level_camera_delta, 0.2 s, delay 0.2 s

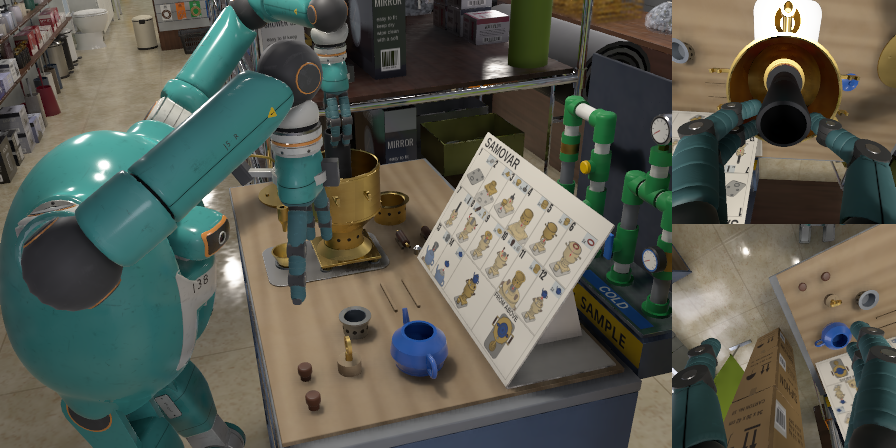R -62 413 703, 0 100 0, 13 0 99, 126, tips 0 -75 146, 12 74 147, -12 74 147. L -28 437 1226, 0 100 0, -23 0 97, 44, tips 0 32 145, 12 -30 146, -12 -30 147. Base. Camera 727, -3 46 89, 100 7 0

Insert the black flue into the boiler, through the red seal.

R500500500 L500506500500500500485t500483495i500513497m500514497
